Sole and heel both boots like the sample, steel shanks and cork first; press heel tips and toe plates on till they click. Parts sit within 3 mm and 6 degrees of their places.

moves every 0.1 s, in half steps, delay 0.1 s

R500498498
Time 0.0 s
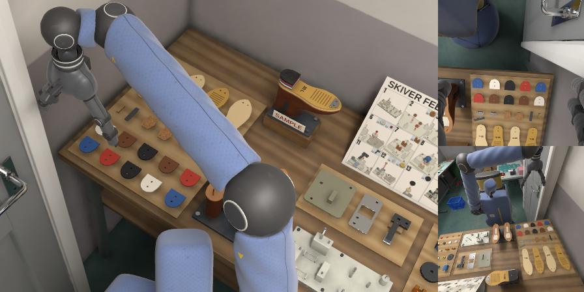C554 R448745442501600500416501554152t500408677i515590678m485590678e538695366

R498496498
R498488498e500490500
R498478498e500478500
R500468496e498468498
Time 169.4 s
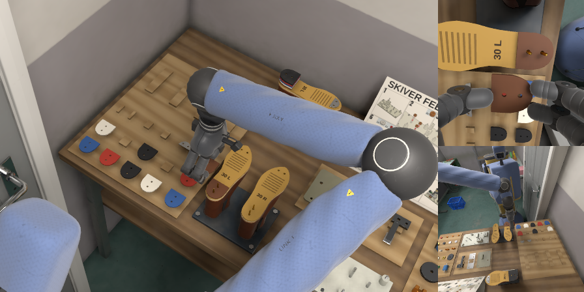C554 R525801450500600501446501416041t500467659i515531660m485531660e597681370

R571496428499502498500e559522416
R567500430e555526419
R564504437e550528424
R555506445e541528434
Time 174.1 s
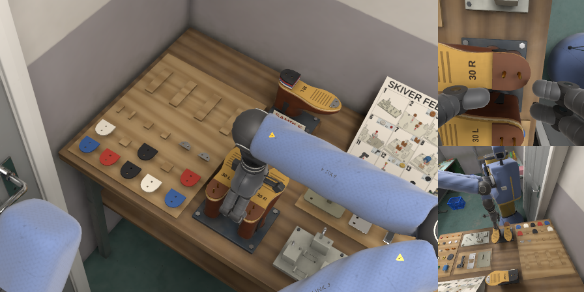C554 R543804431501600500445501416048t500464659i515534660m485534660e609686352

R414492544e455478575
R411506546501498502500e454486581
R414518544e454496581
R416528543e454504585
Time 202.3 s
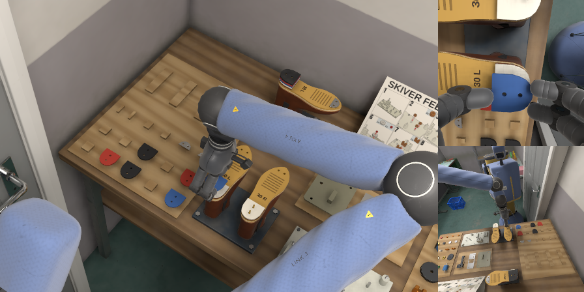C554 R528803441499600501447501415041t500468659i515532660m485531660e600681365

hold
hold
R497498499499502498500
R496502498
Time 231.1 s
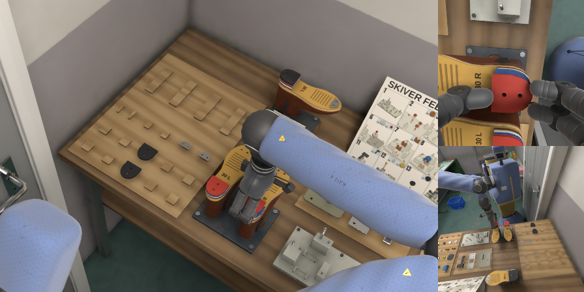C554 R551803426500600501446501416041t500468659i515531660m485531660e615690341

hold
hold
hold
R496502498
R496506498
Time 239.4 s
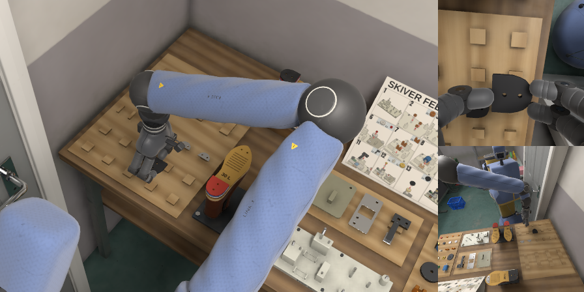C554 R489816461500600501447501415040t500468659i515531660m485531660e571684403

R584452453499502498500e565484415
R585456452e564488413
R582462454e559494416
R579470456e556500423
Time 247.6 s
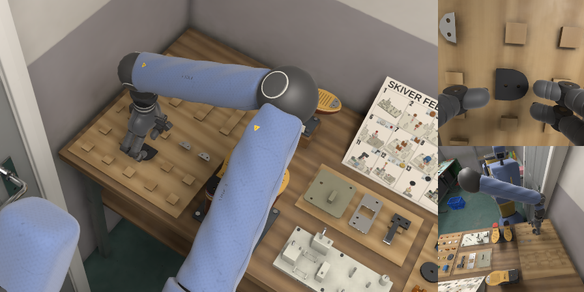C554 R478832490500600500446500416048t500464659i515535660m485534660e554697425

hold
R499504498
R499512498500498500500
R499520498
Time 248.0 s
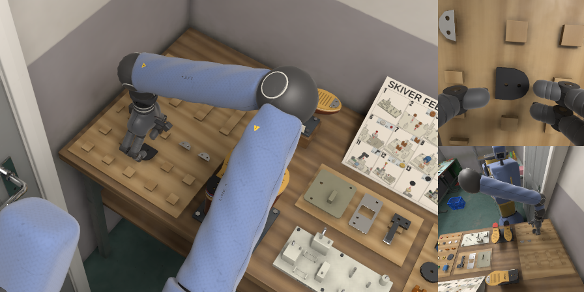C554 R478834490500600500447500415048t500464659i515535660m485534660e554699425

R499526498
R499528498
R499524498
R498514497
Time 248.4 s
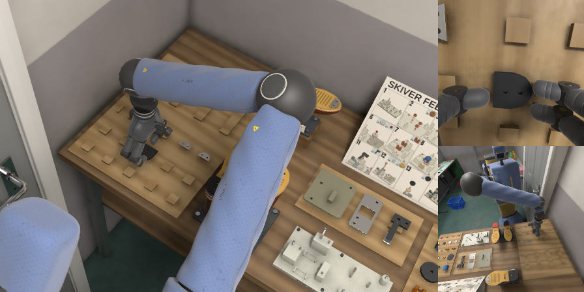C554 R478839490500600500447500415048t500464659i515535660m485534660e554702427

R498506497
hold
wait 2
Rt500505500i500495500m500495500
hold
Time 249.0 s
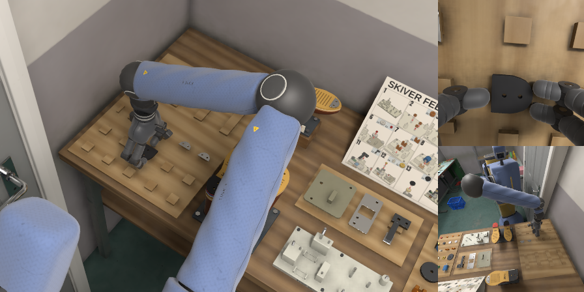C554 R478841489500600500447500415048t500464659i515535660m485534660e554703428

R497498499i500495500m500495500
Ri500495500m500499500
Rt500503499i500499499m500499499
Rt500506497i500497498m500496498
Rt500509497i500495498m500494498
Ri500494498
R499494498t500509497i500493498m500493498
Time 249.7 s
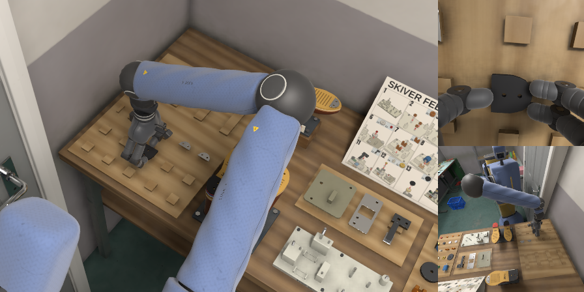C554 R478841490500600500447500415041t500467659i515531660m485531660e554703428

R499486498
R502474496e500486493
R506460491e504476483
R513444483e516470473
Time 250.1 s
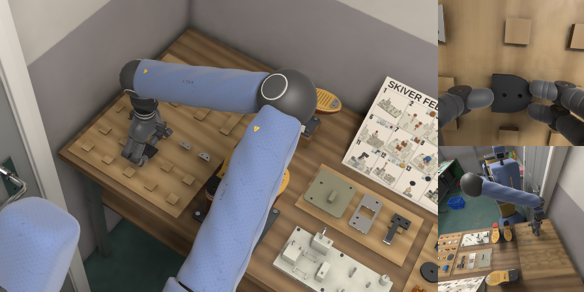C554 R479838489500600500447500415040t500468659i515531660m485531660e554701427

R525432475e526464463
R535428466e534458453
R542426457e543458445
R550428452e551460438
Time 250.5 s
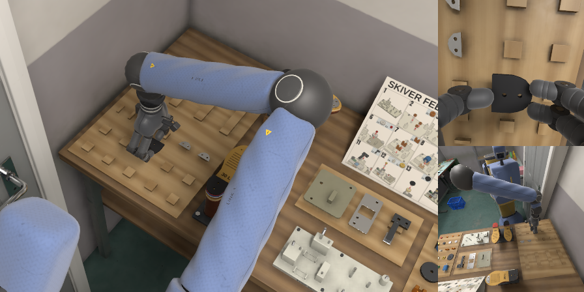C554 R485825484500600501447501415040t500468659i515531660m485531660e560692418

R558432445e555464433
R563438442e556468427
R562442440e555474426
R564450439e555480426
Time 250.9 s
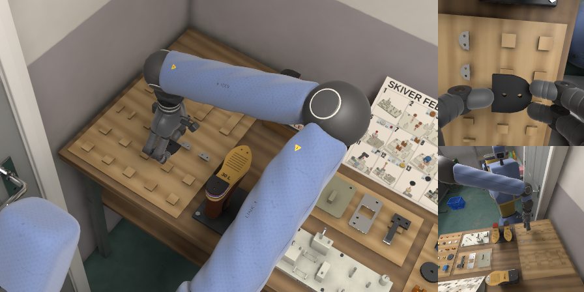C554 R499809471500600501447501415040t500468659i515531660m485531660e576682397

R567458437e557484425
R570468435e560492423
R574478433e562500421
R574488430e562508421
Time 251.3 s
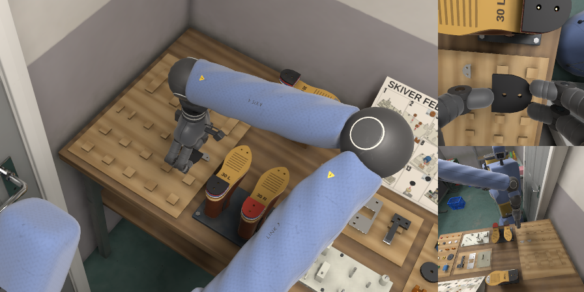C554 R513801459500600501447501415040t500468659i515531660m485531660e586679384

R574494430499502498500e563512419
R576498429e561518417
R576500429e560522418
R571502432e555526419
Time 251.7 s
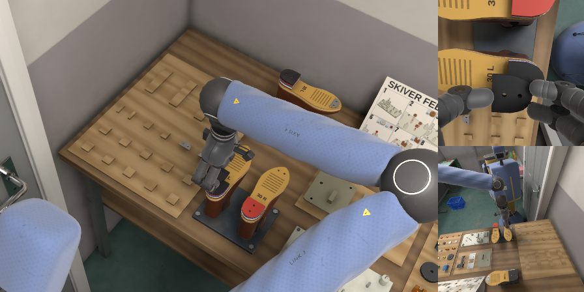C554 R530800444500600501447501416040t500468659i515531660m485531660e600682365

R569504436e550530422
R558506445e543530433
R548506456e534526446
R532504468
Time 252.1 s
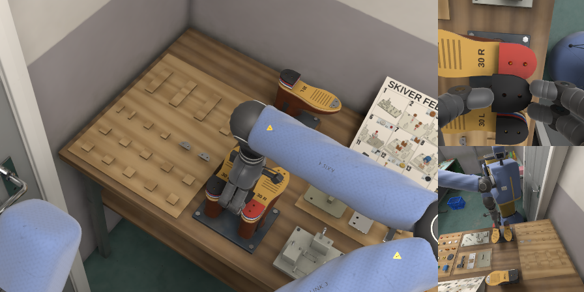C554 R546801431500600501447501415040t500468659i515531660m485531660e612688347

R519502481
R510500489
hold
hold
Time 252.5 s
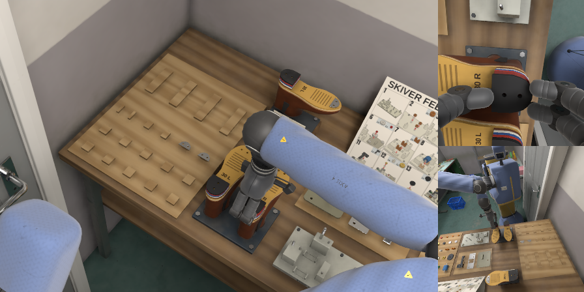C554 R551803426500600501447501415041t500468659i515531660m485531660e616691341

hold
R496500498
R494502499500502500500
R494504499
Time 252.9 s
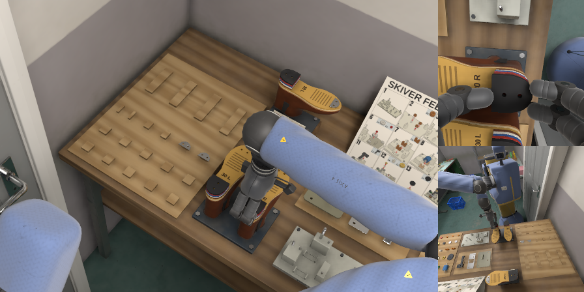C554 R551803426500600501447501416041t500468659i515531661m485531660e615691341

R497504499
R497504499
R497504499
hold
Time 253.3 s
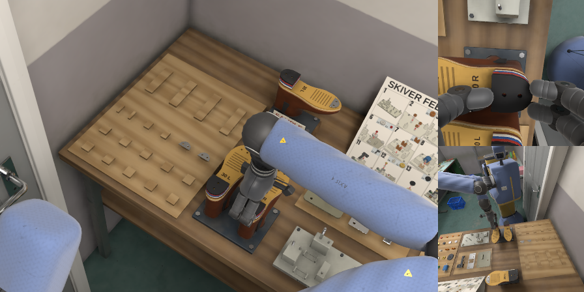C554 R551805426500600501446501416041t500468660i515531661m485531661e616692342

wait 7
R497502499t500511495i500491496m500491497
R497506499t500518491i500485493m500486494
R497510499t500522489i500482492m500482493
R497514499
R497520499t500522489m500482493
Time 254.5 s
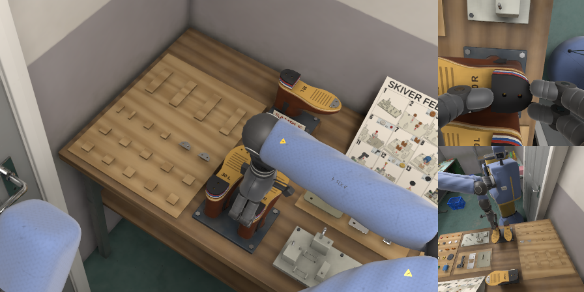C554 R551805426500600501446501416041t500468659i515531660m485531660e616692342

R497522499m500482492
R496522498
hold
hold
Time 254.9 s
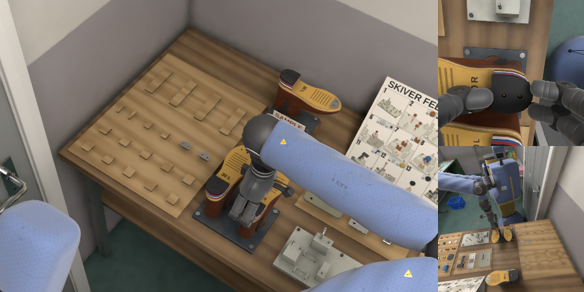C554 R551805426500600501446501416042t500467658i515531659m485532659e616692342

R497512499
R497506499
R496500498
R496494498
hold
R494494499
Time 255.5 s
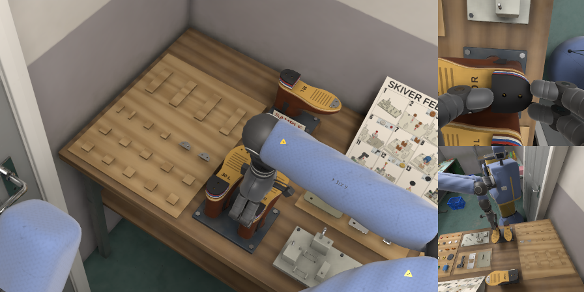C554 R551805426500600501446501416041t500468659i515531660m485532660e616692342

hold
hold
R496496498
R496496498500500500500
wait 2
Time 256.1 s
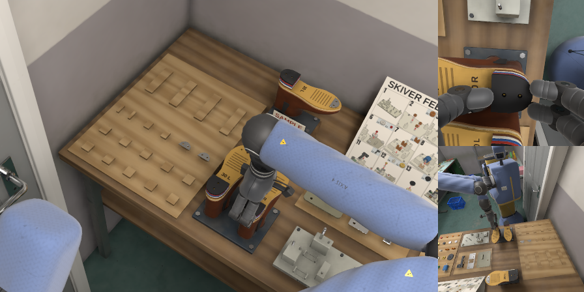C554 R551805426501600501446501416041t500468659i515531660m485531660e616692342

R497498499500500500500
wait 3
Rt500516492i500487495m500487495
R497496499t500505498i500496499m500496499
R497494499t500499500i500501500m500501500
Rt500497500i500502500m500503500
Ri500503500
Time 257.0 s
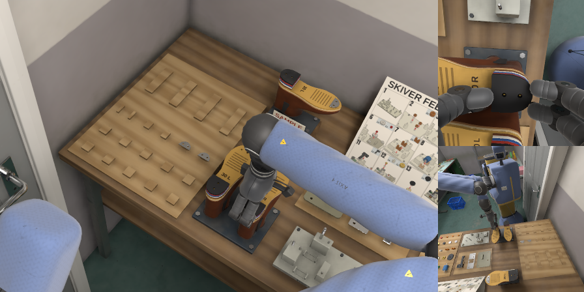C554 R551805426500600501446501416042t500467659i515531660m485532660e616692342

Rt500497500i500502500m500501500
Rt500499500
hold
R497496499
R494490501t500501500
R491482508
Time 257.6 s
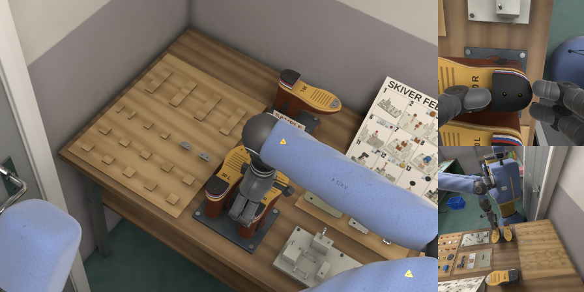C554 R551805426500600501446501416046t500465659i515534660m485533660e616692342

R488476522
R481474538t500500499
R471474556
R464476572e461472562
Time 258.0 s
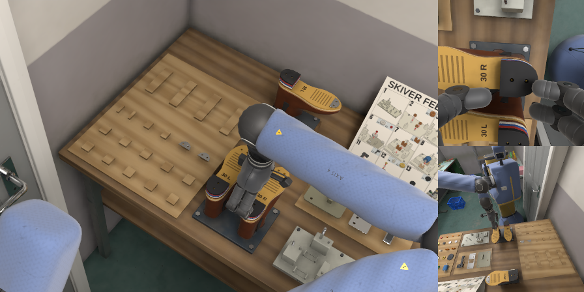C554 R548800432501600501446501416046t500465659i515534660m485533660e611688349

R460482586e453474576
R455494594500500500500e451484587
R454510597e454496592
R456522596e457508590
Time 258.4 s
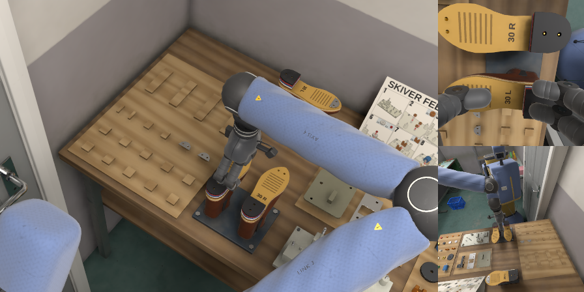C554 R540797449501600500446500416046t500465658i515534660m485533660e602683363

R459534589503498501500e461518588
R462548583e464526586
R463562577e468536586
R464572572e469544583
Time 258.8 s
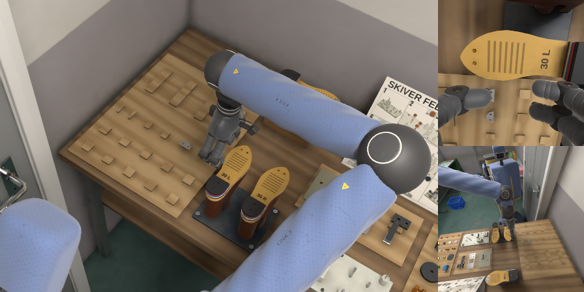C554 R531805470500600500447500415046t500465658i515534660m485533660e591685384

R469578564e472550576
R474578554503500501500e478552568
R480570540e485550556
R484556531e489540542
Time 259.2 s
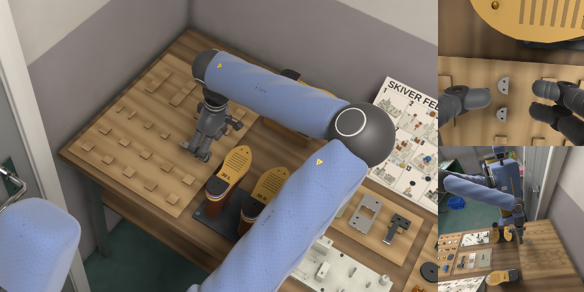C554 R524822484500600499447500415046t500465658i515534660m485533660e583694401

R490540518e496534528
R494528509e509538518
R498512504e511530510
Re508516505
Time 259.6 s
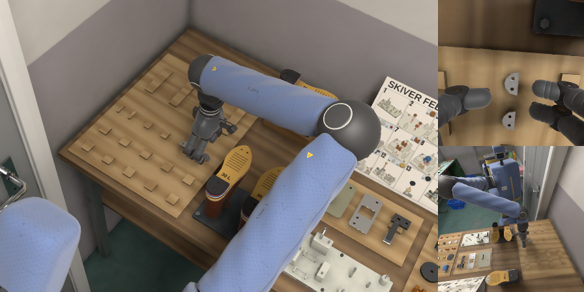C554 R522833489500600500447500415046t500465658i515534660m485533660e582702409

hold
hold
R496504498t500503500i500495500m500495500
R498510497499500498500t500510500i500489500
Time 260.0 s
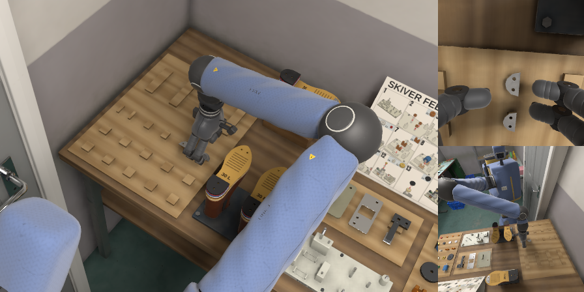C554 R522833490500600501447501415046t500465658i515534660m485533660e583703409

R498520497t500506500i500495500m500495500
R495526496t500504500i500495500m500495500
R497528495t500502500i500497500m500495500
R498522497499500498500m500496500
